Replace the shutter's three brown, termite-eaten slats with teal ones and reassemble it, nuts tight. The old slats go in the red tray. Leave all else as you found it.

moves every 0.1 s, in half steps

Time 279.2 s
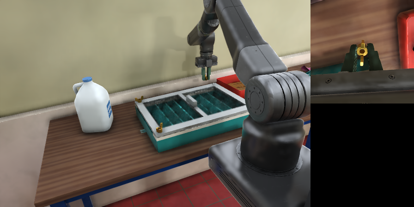C527 R564614542499600500597500525018e559508463

R503452486500398498500
R506468470500398498500
R511484453500398500500
R514494443500398500500
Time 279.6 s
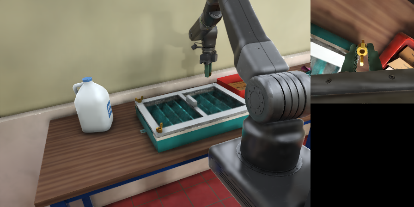C527 R566609534500600500552500586018e560500458

R514498441500398500500
R514500439500398500500
R516500441500400500500
R511508457500410500500
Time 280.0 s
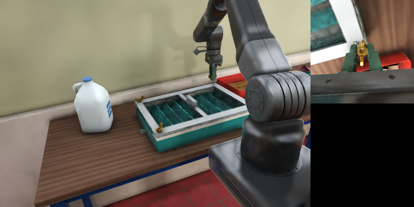C527 R569609522500600500479499598018e562492451

R506516474500428498500
R503514486498460498500
R500504494500486500500
hold
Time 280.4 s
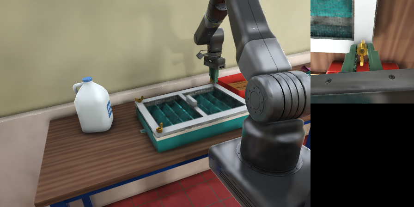C527 R570611519500600500454500589018e562491451

hold
R502502500
R502506502
R500508500
R500510500
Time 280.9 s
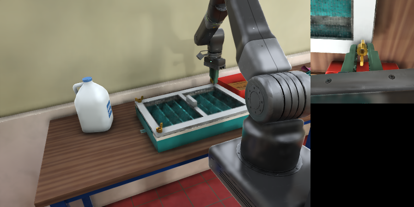C527 R570612520500600500454500589018e562492451

R500510498
R500510498
hold
hold
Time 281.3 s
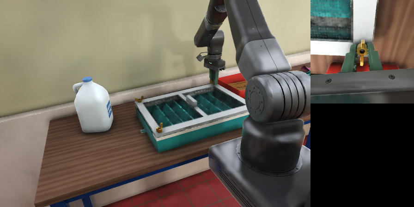C527 R570614520500600500454500589018e562492452

hold
hold
R500500500500546500500
R500502500500594500500
R500502500500610500500
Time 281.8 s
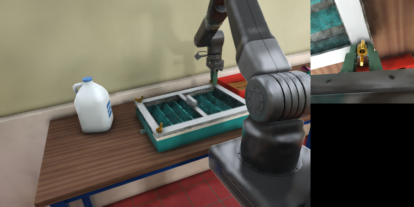C527 R570614520500600500497500600018e562492452

R500502500500610500500
R500502500500610500500
R500502500500610500500
R500502500500610500500
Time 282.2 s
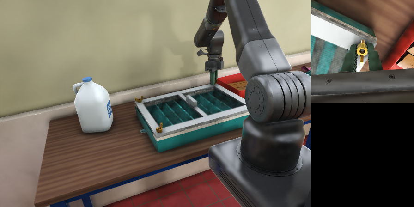C527 R570614519500600500572500570018e562493452

R500502500500612500500
R500502500500612500500
R500502500500604500534
R500502500500564500500
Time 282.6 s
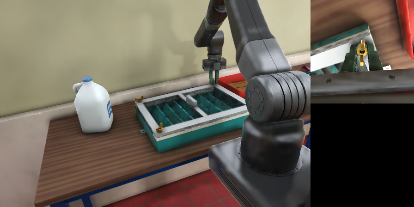C527 R570614519500600500600500500018e562493452

R500502500500522500500
hold
hold
hold
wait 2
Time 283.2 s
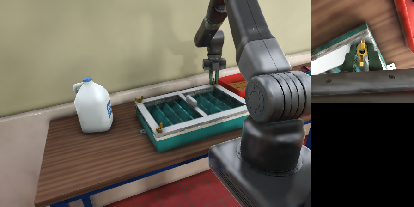C527 R570614519500600500600500496024e562493452

hold
R500500500
hold
hold
hold
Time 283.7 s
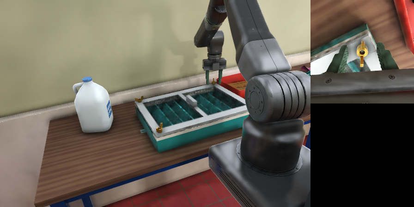C527 R570614520500600500600500496052e562493452

R515496517500504500500
R532494532502508500500
R540496527500508500500
R539500509500508500500
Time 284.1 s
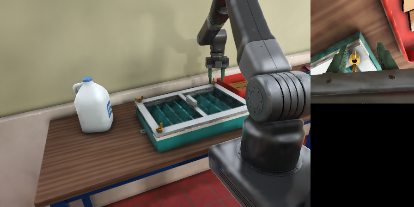C527 R575613525500600500600500491052e565495455

R538502495500508500500
R535500482500508500500
R525500466500510498500
R510500451500510498500
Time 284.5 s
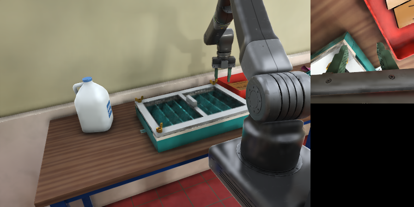C527 R582613521500600500599500485052e569493453

R492500447500508500500
R481500451500508500500
R470500468500508500500
R461500487500508500500
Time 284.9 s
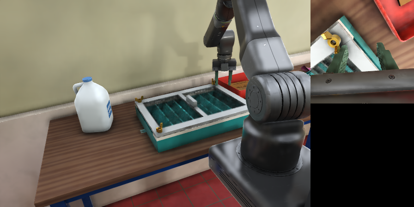C527 R579613512500600500598500478052e567488449

R460500505500508500500
R463500515500506500500
R478500530500508500500
R495502542500508500500
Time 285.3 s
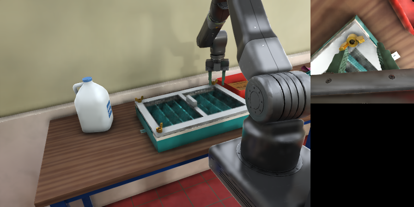C527 R572613515500600500596500472052e563490450

R513502545500508500500
R523500540502508500500
R533500520502508500500
R538500499500508500500
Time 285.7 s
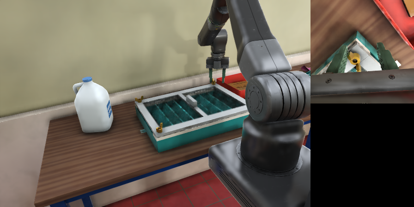C527 R576614523500600500594500467052e565494454

R537502485500508500500
R532502474500508500500
R517500461500510500500
R497500452500510500500
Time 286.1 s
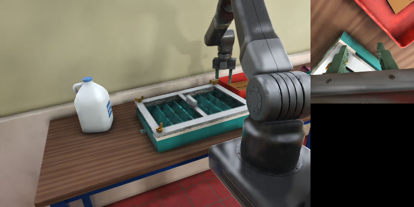C527 R582614518500600500592500460052e569492452

R480500448500508500500
R469500456500508500500
R462500475500508500500
R460500497500508500500
